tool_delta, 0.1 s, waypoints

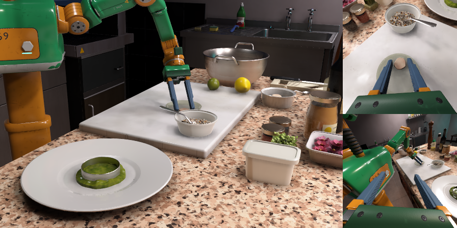R -442 102 880, 64 25 72, 66 30 -69, 80. L 44 373 1095, 20 73 -65, -96 1 -29, 40. Camera 418, 0 34 94, 100 -1 0

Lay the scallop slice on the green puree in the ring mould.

R500501500 L499499501500499500501
